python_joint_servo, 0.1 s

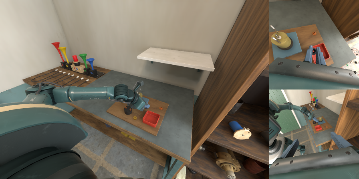R joints 32 56 4 114 -58 87 -39, 384 -227 356, 13 89 -43, 99 -11 7, 110. L joints 48 68 -62 123 -133 48 35, 489 221 120, 63 -31 -71, -44 -90 0, 13. Torso joints 447. Base. Head 34 36. Camera 102 48 537, 67 45 -59, 55 -83 0
right.servo_j([0.553, 0.985, 0.074, 1.993, -1.009, 1.525, -0.687])
right.gripper.move(0.110)
left.servo_j([0.835, 1.182, -1.090, 2.138, -2.314, 0.841, 0.604])
left.gripper.move(0.013)
torso.move(0.447)
base.move(0.000, 0.000, 0.000)
head.move(0.586, 0.632)

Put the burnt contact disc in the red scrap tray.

left.servo_j([0.787, 1.163, -1.128, 2.157, -2.334, 0.774, 0.528])
left.gripper.move(0.000)
